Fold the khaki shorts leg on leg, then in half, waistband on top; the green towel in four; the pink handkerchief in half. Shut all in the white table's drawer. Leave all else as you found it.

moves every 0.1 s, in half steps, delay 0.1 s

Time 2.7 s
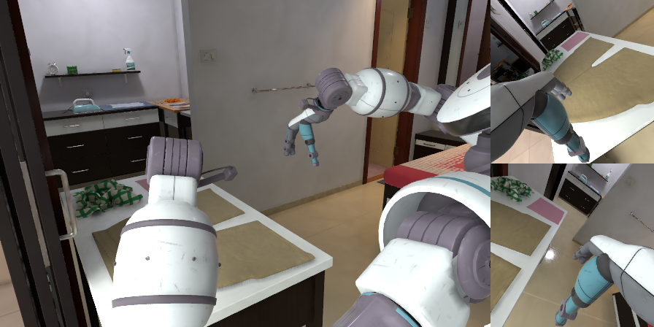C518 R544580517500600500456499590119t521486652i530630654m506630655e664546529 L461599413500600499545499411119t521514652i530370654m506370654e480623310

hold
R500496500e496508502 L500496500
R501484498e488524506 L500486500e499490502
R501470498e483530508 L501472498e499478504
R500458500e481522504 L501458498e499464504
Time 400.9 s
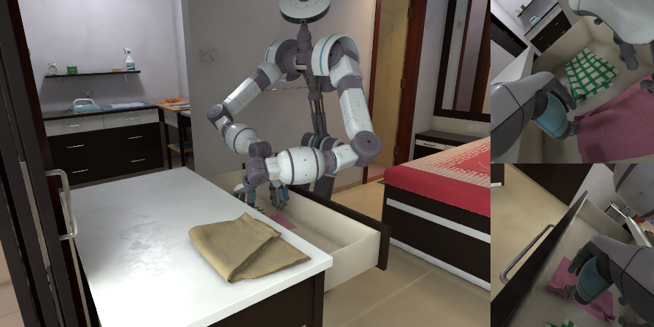C518 R531661602496600499551501414030t522534653i530583654m506585654e465583722 L496663580494600495551499414029t522466653i530417654m506415654e616595580

R509510480501500498500t500503500i500496500m500495500 L509510480i500505500m500505500
R507516486t500504500i500495500m500495500 L506514487t500497500i500505500m500505500
R505518489500500500500i500495500m500497500 L504518491t500497500m500503500
R501526491t500504500 L500526493t500497500i500502500
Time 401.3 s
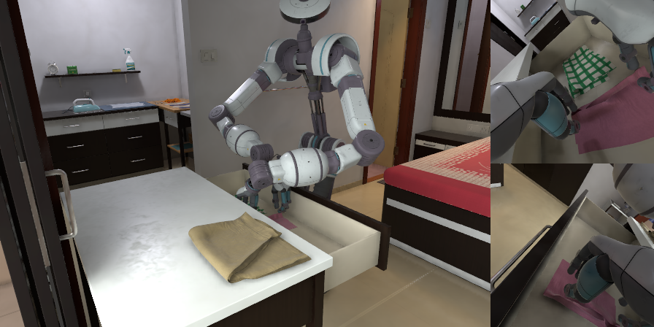C518 R534664598497600500551501414021t522537653i530579655m506578654e467583717 L498666576493600494551499414020t521463653i530423655m506422654e618594579

R501530491t500504499i500497499m500498499 L502532494t500499500i500502500m500501500
R502536494t501512497i500492497m500495498 L501536496t501491498i500507498m500503499
R501536496t500501500i500500499m500499500 L501536496t500499500i500499500m500500501
R501530498t500503500i500498500m500499500 L499530497t500496499i500502499m500502500
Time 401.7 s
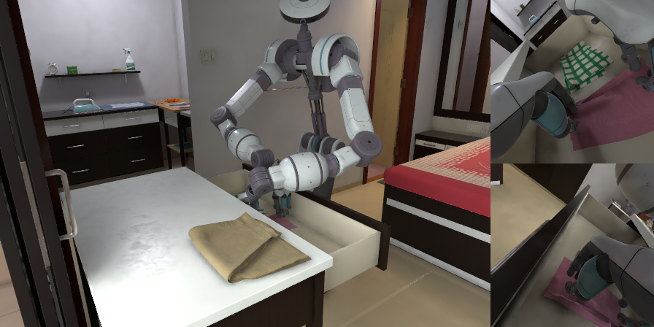C518 R534670596496600500551502414008t522545652i530572653m506574653e470586715 L498672575493600495551499414011t522458652i530428654m506425654e617595580

R500520500t500506498i500496499m500498499 L499520497t499503501i500496501m500499500
Rt499497501i500502501m500502500 L500508500m500499500
Rm500502501
hold
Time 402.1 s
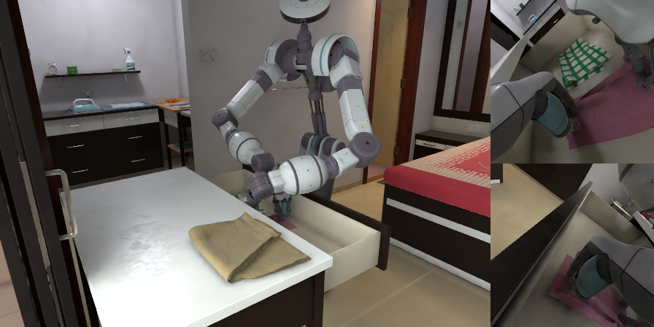C518 R534673596496600500551501414007t522546652i530572653m506574653e472587715 L498676575493600494551499414014t521459653i530425654m506425654e616596582

hold
hold
R500502500 L500502500
hold
R500504500 L500504500
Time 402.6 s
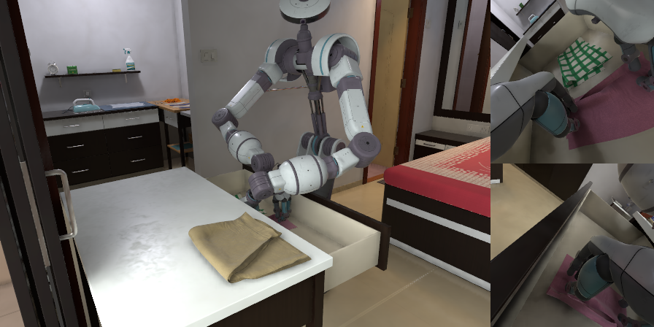C518 R534674596496600499551501414014t521541653i530575654m506576655e472587715 L499676575493600494551499414015t521460653i530425655m506424655e616596582

R498504499 L500504500
R500506500 L500504500
R500504500 L498504499
R500504500 L498504499
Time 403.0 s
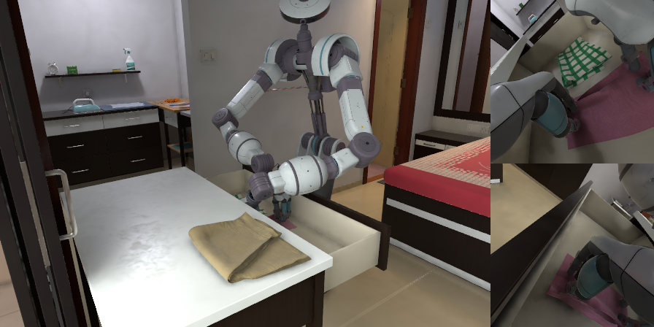C518 R534675596496600500551501414014t521541653i530575654m506576655e472588715 L499676575493600494551499414015t521460653i530425655m506424655e615597582

R500504500 L500504500
R500504500 L500504500
R500504500
R501504498 L500504500
